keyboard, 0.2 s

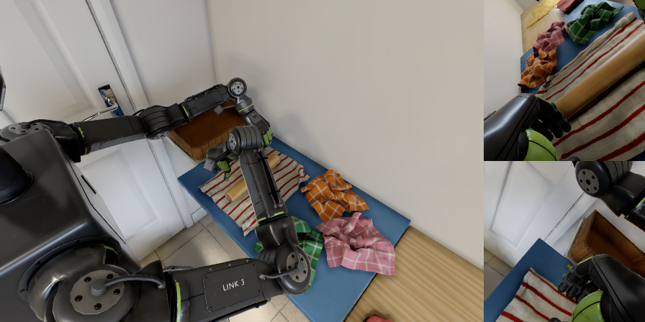R -93 573 502, 0 100 0, -69 0 72, 34, tips 15 22 124, 21 72 125, 4 72 125, -13 72 122, -28 74 109. L 24 613 670, 1 100 1, -69 0 73, 34, tips 15 -22 124, 21 -71 125, 4 -71 125, -12 -72 121, -28 -74 109. Base. Camera 669, -3 72 69, 100 4 0

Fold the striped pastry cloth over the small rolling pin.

R> a11 f14 w18 l1 L> d1 f6 w6
